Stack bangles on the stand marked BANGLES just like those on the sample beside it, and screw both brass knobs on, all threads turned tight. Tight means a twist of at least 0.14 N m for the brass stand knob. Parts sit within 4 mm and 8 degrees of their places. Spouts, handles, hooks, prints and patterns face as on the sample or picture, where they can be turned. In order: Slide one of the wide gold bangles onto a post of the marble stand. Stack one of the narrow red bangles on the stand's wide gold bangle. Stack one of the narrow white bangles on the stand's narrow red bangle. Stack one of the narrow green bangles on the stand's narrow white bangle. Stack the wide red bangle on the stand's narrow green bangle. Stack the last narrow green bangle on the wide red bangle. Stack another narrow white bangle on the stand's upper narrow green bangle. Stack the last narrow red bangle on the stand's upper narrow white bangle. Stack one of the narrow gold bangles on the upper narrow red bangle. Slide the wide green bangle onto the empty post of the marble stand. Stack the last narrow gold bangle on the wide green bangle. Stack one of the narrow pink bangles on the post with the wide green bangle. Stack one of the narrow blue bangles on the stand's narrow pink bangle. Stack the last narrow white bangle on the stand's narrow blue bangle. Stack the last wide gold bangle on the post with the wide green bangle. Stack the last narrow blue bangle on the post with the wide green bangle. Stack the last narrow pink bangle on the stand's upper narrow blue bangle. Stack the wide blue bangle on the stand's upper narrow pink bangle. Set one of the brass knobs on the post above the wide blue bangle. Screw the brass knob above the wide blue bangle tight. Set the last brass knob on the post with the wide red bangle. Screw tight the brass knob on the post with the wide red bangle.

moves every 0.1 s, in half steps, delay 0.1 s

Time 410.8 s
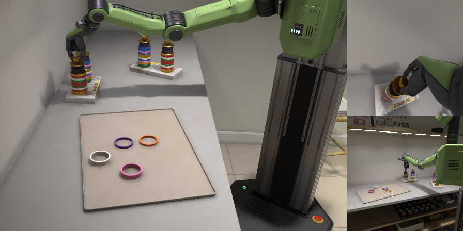C528 R419624588500600500420500560013t512527625i519565625m507544569r490542562e507593599

Rt502501499i498502500
Rt501497499i498505500
Rt501497499i499505500
Rt496498500i504503500
Rt488501500i511499500
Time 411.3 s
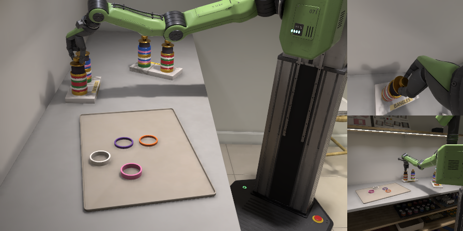C528 R419624587500600500420500560018t516525624i514570625m507544569r490542562e507593599

Rt483506500i515494500
Rt485508500i513492500
Rt495510500i505491499
Rt506514499i496487497
Rt513517498i492484495
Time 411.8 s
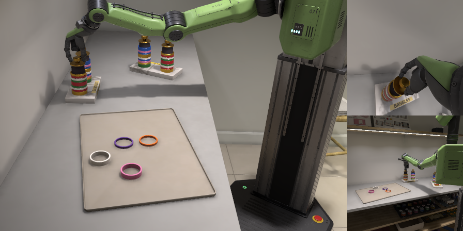C528 R419624587500600500420500560008t498531625i532563625m507544569r490542562e507593599

Rt516511499i493487496
hold
Rt516511498i493487495
R500502498t515513496i492487494
R500502498t515515495i492486494
